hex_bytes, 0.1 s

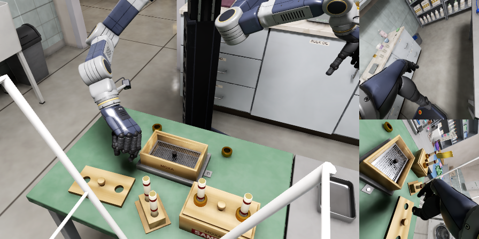R -151 575 503, -18 91 -37, 86 -3 -50, 18, tips 15 24 124, 16 70 125, 6 43 74, -10 40 66, -21 39 60. L 501 426 716, -2 100 -4, -94 -3 -34, 96, tips 15 12 123, 21 -106 124, 4 -106 125, -13 -107 122, -28 -104 102. Base. Camera 682, 0 66 75, 100 -1 0

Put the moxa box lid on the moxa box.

79A7758807BC7FE731D0F800800800800800800800800800800800800800800800800800800800800800000800800800800800800800800800800800800800800800800800800
